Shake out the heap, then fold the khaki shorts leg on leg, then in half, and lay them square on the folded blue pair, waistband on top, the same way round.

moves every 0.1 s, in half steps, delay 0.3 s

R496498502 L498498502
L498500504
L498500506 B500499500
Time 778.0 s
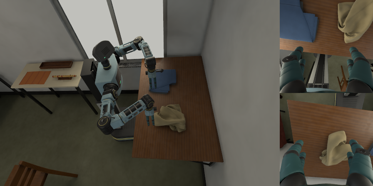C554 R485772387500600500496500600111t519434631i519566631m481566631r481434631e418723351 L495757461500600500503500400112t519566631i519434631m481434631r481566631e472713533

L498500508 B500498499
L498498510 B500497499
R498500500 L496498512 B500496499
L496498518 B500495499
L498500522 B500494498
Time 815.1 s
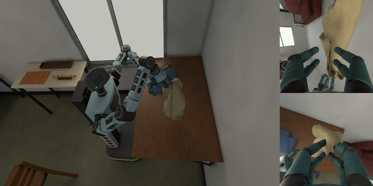C554 R520692399553585495519483403000t520495631i519511632m481508632r481493632e454692353 L503740419544506410590500544037t519527631i519474631m481474631r481526631e439731534

Li500498500m500498500r500502500
hold
hold
hold
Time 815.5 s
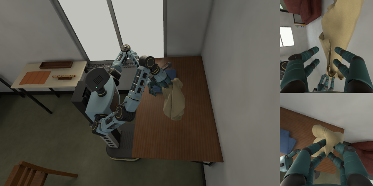C554 R521692399553585495519483403000t520495631i519511632m481508632r481493632e454692353 L504740420544507410590500544039t519528631i519473631m481473631r481527631e439731534

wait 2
L498498494
L500498492
L504498486
L508498482
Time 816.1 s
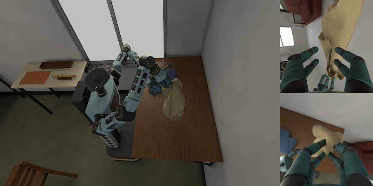C554 R520692399553585495519483403000t520495631i519511632m481508632r481493632e454692353 L504740420544507410590500544040t519528631i519472631m481472631r481528631e439731534

L514496478
L516498474e532466480
L518498472e534464476
L518496472e534466474
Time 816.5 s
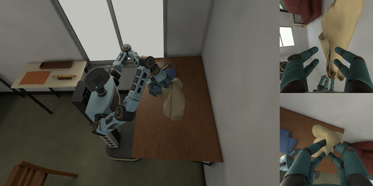C554 R520692399553585495519483403000t520495631i519511632m481508632r481493632e454692353 L505740417544507410590500544040t519528631i519472631m481472631r481528631e442729532

L518496472e534472474
L518498472e534474472
L518498470e534478472
L518500470e534482470
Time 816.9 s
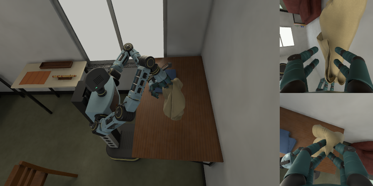C554 R521692399553585495519483403000t520495631i519511632m481508632r481493632e454692353 L509740413544507410590500544040t519528631i519472631m481472631r481528631e447724528

L518498470e532482470
L516498468e530480472
L510498468e528478470
L504498466e526474468
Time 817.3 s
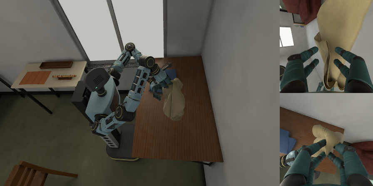C554 R521692399553585495519483403000t520495631i519511632m481508632r481493632e454692353 L512740409544507410590500544040t519528631i519472631m481472631r481528631e453720524

L500498466e524472468
L498498466e522472468
L498498468e520476470
L496500472
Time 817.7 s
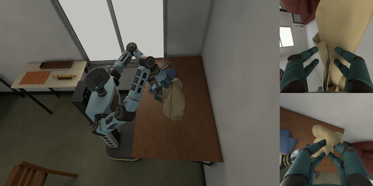C554 R521692399553585495519483403000t520495631i519511632m481508632r481493632e454692353 L514740404544507410590500544040t519528631i519472631m481472631r481528631e457716519

L496500476
L496498482
L496498488
hold
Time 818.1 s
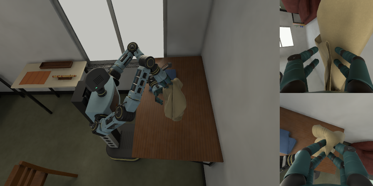C554 R521692399553585495519483403000t520495631i519511632m481508632r481493632e454692353 L514740399544507410590500544040t519528631i519472631m481472631r481528631e459713515

hold
hold
hold
hold
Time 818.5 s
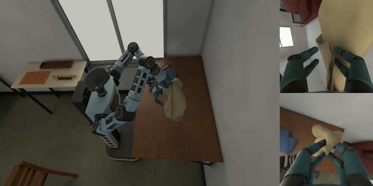C554 R520692399553585495519483403000t520495631i519511632m481508632r481493632e454692353 L514740398544507410590500544040t519528631i519472631m481472631r481528631e460712513

hold
hold
hold
hold
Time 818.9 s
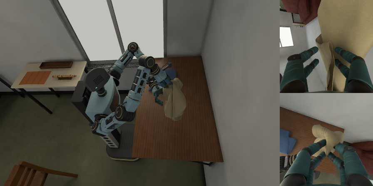C554 R520692399553585495519483403000t520495631i519511632m481508632r481493632e454692353 L514740398544507410590500544040t519528631i519472631m481472631r481528631e460712513

hold
hold
hold
hold
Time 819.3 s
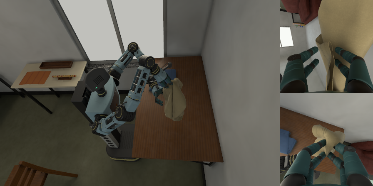C554 R521692399553585495519483403000t520495631i519511632m481508632r481493632e454692353 L514740398544507410590500544040t519528631i519472631m481472631r481528631e460712513

hold
hold
hold
hold
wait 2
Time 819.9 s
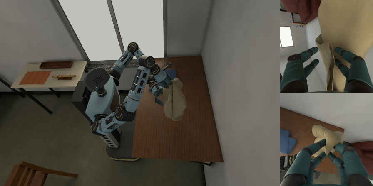C554 R520692399553585495519483403000t520495631i519511632m481508632r481493632e454692353 L514740398544507410590500544040t519528631i519472631m481472631r481528631e460712513

hold
L496500496t500499500r500499500
L496500492i500501500m500501500
L496500488t500496500i500507499m500507499r500493499
L496500484t500492499i500513497m500513497r500487497
L494498482t500488497i500519495m500519495r500481495
L494498480t500491498i500513497m500513497r500487497
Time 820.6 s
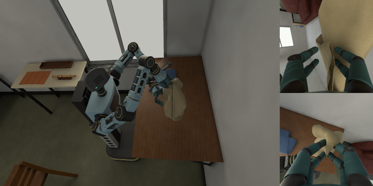C554 R520692399553585495519483403000t520495631i519511632m481508632r481493632e454692353 L514740397544507410590500544037t519527631i519474631m481474631r481526631e461711513

L494498484i500506499m500505499r500495499
L496500486t500499501i500500501m500500501r500501501
Li500497502m500497502r500503502
Lt500501501i500497502m500497502r500503502
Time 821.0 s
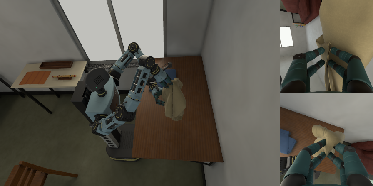C554 R521692399553585495519483403000t520495631i519511632m481508632r481493632e454692353 L514740395544507410590500544011t519516629i519489627m481489627r481511627e462710511

Lt500501501i500497502m500497502r500503502
Lt500499500i500501500m500501500r500499500
Lt500491497i500513495m500513495r500487495
Lt500483493i500525487m500525487r500475487
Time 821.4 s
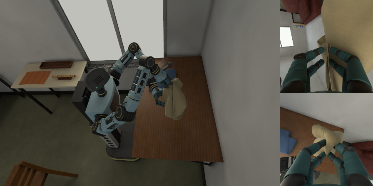C554 R521692399553585495519483403000t520495631i519511632m481508632r481493632e454692353 L514740394544507410590500544014t519516630i519487630m481486630r481514630e462709509

Lt500480491i500528483m500528483r500471483
Li500525484m500527483
hold
Lt500483491r500473483
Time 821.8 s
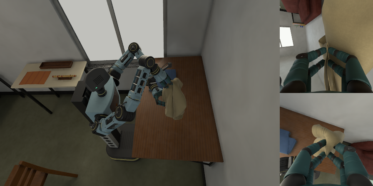C554 R520692399553585495519483403000t520495631i519511632m481508632r481493632e454692353 L514740394544507410590500544000t519510628i519494627m481492628r481508628e462709509

hold
hold
hold
hold
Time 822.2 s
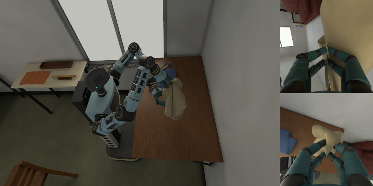C554 R520692399553585495519483403000t520495631i519511632m481508632r481493632e454692353 L514740394544507410590500544000t519510628i519494627m481492628r481508628e462709509

hold
hold
hold
hold
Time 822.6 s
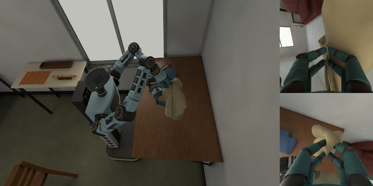C554 R520692399553585495519483403000t520495631i519511632m481508632r481493632e454692353 L514740394544507410590500544000t519510628i519494627m481492628r481508628e462709509

hold
hold
hold
hold
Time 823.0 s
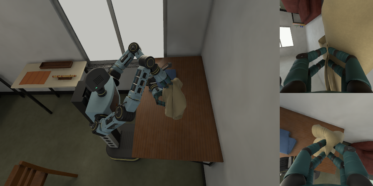C554 R520692399553585495519483403000t520495631i519511632m481508632r481493632e454692353 L514740394544507410590500544000t519510628i519494627m481492628r481508628e462709509

hold
hold
hold
hold
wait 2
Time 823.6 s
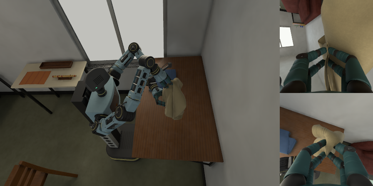C554 R520692399553585495519483403000t520495631i519511632m481508632r481493632e454692353 L514740394544507410590500544000t519510628i519494627m481492628r481508628e462709509

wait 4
R496498498 L494494506504500500500
R496500496 L492492516508500498500
R496502494 L488484528514500498500
R496504492e498498486 L484480538518500498500
R496508490e498498484 L482472550524500498500
R496510488 L480466558528498498500
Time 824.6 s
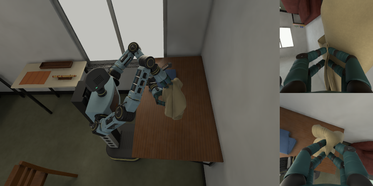C554 R521692398553585495519483403000t520495631i519511632m481508632r481493632e454692352 L513740395544509411590499544000t519510628i519494627m481492628r481508628e460708511

R496510488 L480460562532498498500
R496510488 L480456560534498498500
R496510488 L484454556534500498500
R496512488 L488452550536500498500
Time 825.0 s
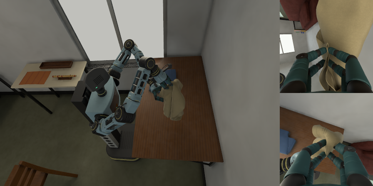C554 R521694397553585495519483403000t520495631i519511632m481508632r481493632e454692349 L511736403544520413590492544000t519510628i519494627m481492628r481508628e449702516

R498512488 L492450546536500498500e450474506
R498514488 L494446540536500496500e462478502
R496514490 L496444536538500494500e476486500
R496514490 L496442534540500492500e486488496
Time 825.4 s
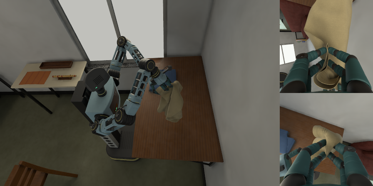C554 R520696396553585495519483403000t520495631i519511632m481508632r481493632e455693346 L509729413545535418589483542000t519510628i519494627m481492628r481508628e438696519

R496512490 L498440532540502490500e496490492
R496512490 L500436530540502490500i500525484e502488488
R496514490 L502434528540502490500e510486482
R498514490 L504430526540502490500e514482476
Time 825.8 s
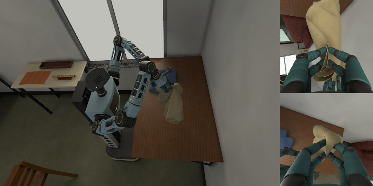C554 R521698394553585495519483403000t520495631i519511632m481508632r481493632e456694343 L508721419546550426589473537000t519510628i519494627m481492628r481508628e435694519

R498514492 L504428524542504490500e518480470
R496514492 L506426522542504490500e522476464
R496514492 L506424520540504490500e526476458
R496516492 L508422516540502490500e532478454
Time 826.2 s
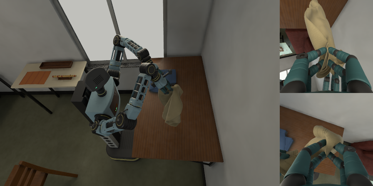C554 R521701393553585495519483403000t520495631i519511632m481508632r481493632e456695341 L509711424548562438588461528000t519510628i519494627m481492628r481508628e436692516

R496516492 L508420512540502488500e536478446
R498516492 L510420510540504488500e538476440
R498514492 L512424506536504490500e530474438
R498514492 L510432504530502492500
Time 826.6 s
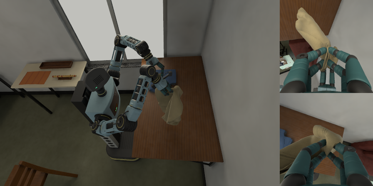C554 R521703392553585496519483403000t520495631i519511632m481508632r481493632e457696339 L511700428550572452586451516000t519510628i519494627m481492628r481507628e441688509

R498512492 L508444504524502494500m500528482
R498512492 L504454504516500494500t500482491
L500464506r500474482
L498474508502500496500i500526484r500473482
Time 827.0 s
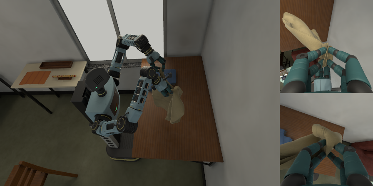C554 R520705392553585496519484403000t520495631i519511632m481508632r481492632e457697337 L513689429553578467584445504000t519510628i519494627m481491629r481507629e445684499

Lm500530480
hold
L494486508r500474481
Lt499482491
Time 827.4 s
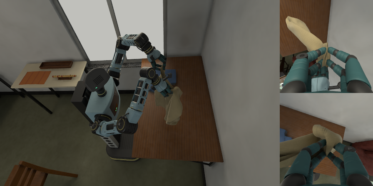C554 R520705392552585497519485403000t520495631i519511632m481508632r481492632e457697337 L514686429554579472583444500000t519510628i519494627m481490630r481506629e445682496

hold
hold
Lt500482491i500527483m500531479r500473481
hold
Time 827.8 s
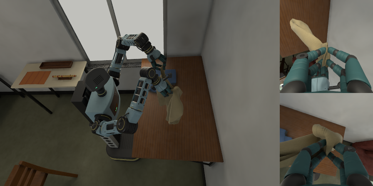C554 R520705392552585497519485403000t520495631i519511632m481508632r481492632e457697337 L514686429554579473582443500000t519510628i519494628m481490630r481506629e445682496

hold
Lm500532479
hold
Lt500481490i500528482
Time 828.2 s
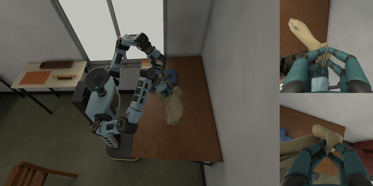C554 R520705392552585497519485403000t520495631i519511632m481508632r481492632e457697337 L514686429554579473582443500000t518509628i519493628m481490630r481505629e445682496

Lm500532478
hold
hold
hold
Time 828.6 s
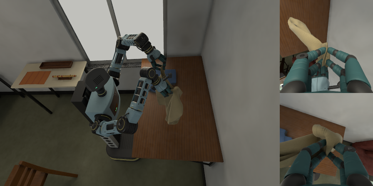C554 R520705392552585497519485403000t520495631i519511632m481508632r481492632e457697337 L514686429554579473582443500000t518509628i519493628m481490631r481505629e445682496

hold
hold
hold
hold
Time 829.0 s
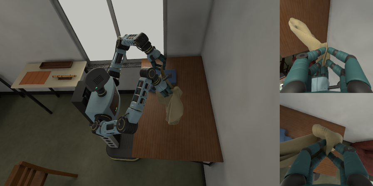C554 R520705392552585497519485403000t520495631i519511632m481508632r481492632e457697337 L514686429554579473582443500000t518509628i519493628m481490631r481505629e445682496

hold
hold
hold
hold
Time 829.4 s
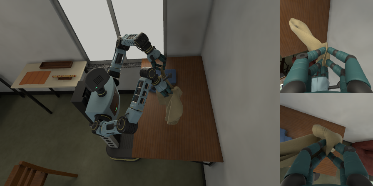C554 R520705392552585497519485403000t520495631i519511632m481508632r481492632e457697337 L514686429554579473582443500000t518509628i519493628m481490631r481505629e445682496

hold
hold
hold
hold
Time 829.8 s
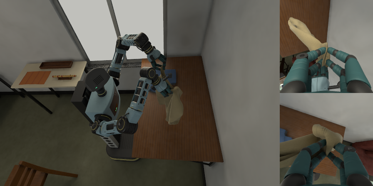C554 R520705392552585497519485403000t520495631i519511632m481508632r481492632e457697337 L514686429554579473582443500000t518509628i519493628m481490631r481505629e445682496

hold
hold
hold
hold
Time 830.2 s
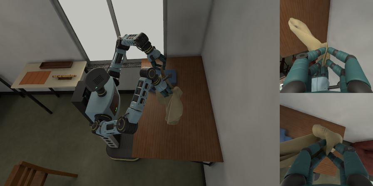C554 R520705392552585497519485403000t520495631i519511632m481508632r481492632e457697337 L514686429554579473582443500000t518509628i519493628m481490631r481505629e445682496

hold
hold
hold
hold
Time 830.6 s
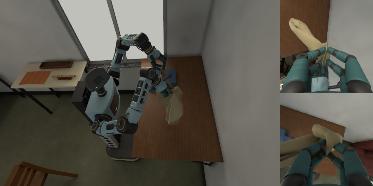C554 R520705392552585497519485403000t520495631i519511632m481508632r481492632e457697337 L514686429554579473582443500000t518509628i519493628m481490631r481505629e445682496

R502506496t499524485i500464475m500466476r500536475
R500502498t499515491i500473485m500475485r500526485
R500500498t499493498i500498496m500501497r500499497
R500498498t499478500i500516499m500519500r500481500
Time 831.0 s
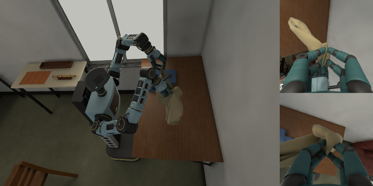C554 R520705392552585497519485403000t520495631i519511632m481508632r481492632e457697337 L514686429554579473582443500000t518509628i519493628m481490631r481505629e445682496

Rt499476500i500519499m500523499r500480499
Rt500482500i500520499m500520500r500482499
Rt500494500i500511499m500508500r500489499
Rt500500501i500502500r500498500
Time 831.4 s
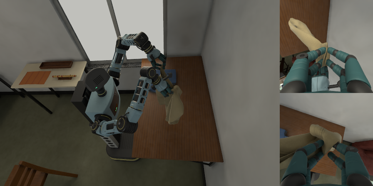C554 R521705392552585496519484403028t519477631i519522631m481520631r481477631e457697338 L514684430555579472582443501000t518509629i519493628m481490631r481505629e445682496

Rt500502500i500498500r500503500
Ri500497501
hold
hold
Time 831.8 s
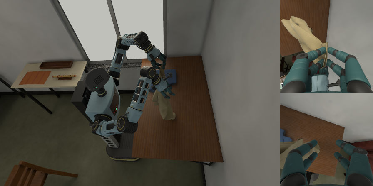C554 R521705392553585495519483403042t519471631i519530630m481529631r481469631e457697338 L514684430554579471582443501000t518509629i519493628m481490631r481505629e445682496

hold
hold
hold
hold
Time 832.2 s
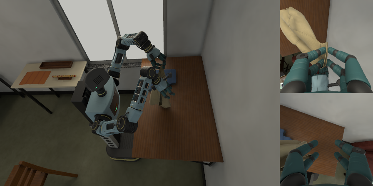C554 R521705392553585495520483403040t519472631i519528631m481529631r481471631e457697338 L514684430554579471582443501000t518509629i519493628m481490631r481505629e445682496

hold
hold
hold
hold
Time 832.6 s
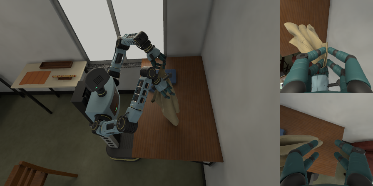C554 R521705392553585495520483403040t519472631i519528631m481529631r481471631e457697338 L514684430554579471582443501000t518509629i519493628m481490631r481505629e445682496

hold
hold
hold
hold
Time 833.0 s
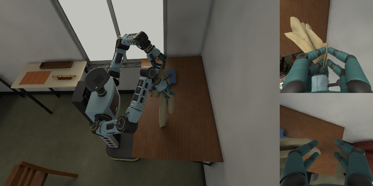C554 R521705392553585495520483403040t519472631i519528631m481529631r481471631e457697338 L514684430554579471582443501000t518509629i519493628m481490631r481505629e445682496

R494496492504502500500t500498501i500501500m500501500r500499501
R490494482510506498500t500496501i500504500m500503500r500496501
R484488468516512498500t500496500r500497500
R478486456522516496500t500495500i500505500m500505500r500495500
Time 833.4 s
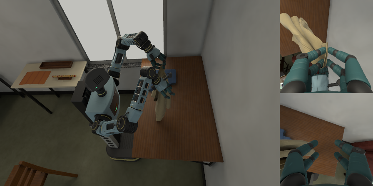C554 R521705392553585496519483403040t519472631i519528631m481529631r481471631e457697338 L514684430554579471582443501000t518509629i519493628m481490631r481505629e445682496

R472484446528522496500t500495500i500505500m500506500r500495500
R470486438534526494500t500495500i500505500m500506500r500495500
R472488438538528496500t500496500i500505500m500505500r500495500
R474494442540528500500r500497500
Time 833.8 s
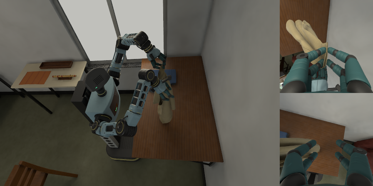C554 R518703386554584500511493401051t519466631i519533631m481533631r481466631e455698330 L514684430554579471582443501000t518509629i519493628m481490630r481505629e445682496

R476500446540526504500
R478506450542526506500
R480512452542524508500
R480518452542524508500
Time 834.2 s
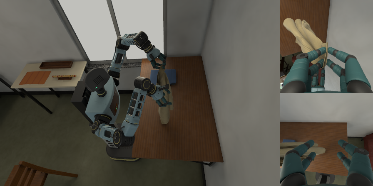C554 R514702377556582510496515401059t519462631i519538631m481538631r481462631e452702319 L514684430554579471582443501000t518509629i519493628m481490630r481505629e445682496

R482524452544522508500
R482530454544522510500
R482534456544522510500
R482536458542522510500
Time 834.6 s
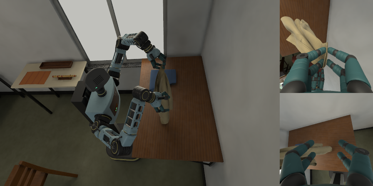C554 R512705369555580522483537409059t519462631i519538631m481538631r481462631e448709309 L514684430554579471582443501000t518509629i519493628m481490630r481505629e445682496

R484538462544524508500
R484542464544524508500
R486544468544522508500
R486546470542522510500
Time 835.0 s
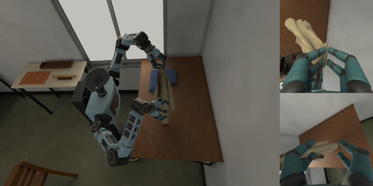C554 R510710363555576534469556423059t519462631i519538631m481538631r481462631e441717299 L514684429554579471582443501000t518509629i519493628m481490630r481505629e445682496

R488546474542522510500
R490546478544522510500
R490546482544522508500
R492546486544522508500
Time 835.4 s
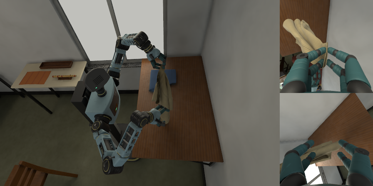C554 R508718358557569545458571444060t519462631i519538631m481538631r481462631e432725291 L514684429554579471582443501000t518509629i519493628m481490630r481505629e445682496

R494544490542520512500
R496544494540516518500t500501500i500498500m500498500r500502500
R498542498540512524500i500499500m500499500r500501500
R498544500538508530500
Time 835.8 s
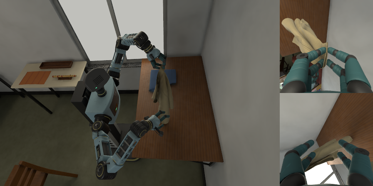C554 R507725355559560553448579468060t519462631i519538631m481538631r481462631e422731287 L514684429554579471582443501000t518509629i519493628m481490630r481505629e445682496

R500544500538506532500
R498546500538504532500t500501500i500498500m500498500r500502500
R498546500538504532500t500505499i500493499m500493499r500507499
R498548498536502532500t500500499i500499500m500499500r500501500
